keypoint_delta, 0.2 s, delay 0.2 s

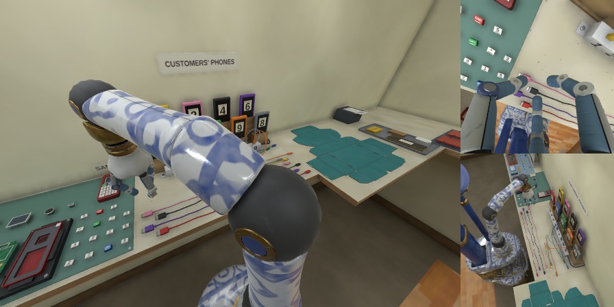R -242 329 302, -6 99 13, 91 0 41, 35, tips 0 -26 147, 22 13 147, -22 13 147. Base. Head -26 35. Camera 417, 0 57 82, 100 0 0

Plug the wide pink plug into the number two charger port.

R483525498515503489516502443t500500500i501501500m500500500 B500500500
